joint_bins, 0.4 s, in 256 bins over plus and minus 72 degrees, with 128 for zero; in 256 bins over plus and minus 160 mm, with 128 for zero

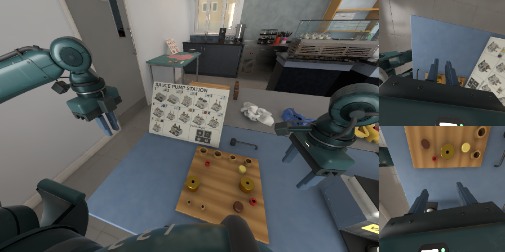R joints 121 49 -116 119 -73 79 -37, 385 -193 200, 0 -1 -100, 98 21 0, 69. L joints 120 83 -98 123 106 -106 -49, 327 352 260, 0 0 -100, 100 -4 0, 17. Torso joints 359. Base. Camera 111 26 518, 74 24 -63, 30 -95 0

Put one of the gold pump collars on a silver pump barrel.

119 98 132 124 127 116 144 161 128 128 128 128 128 128 128 40 128 128 128 128
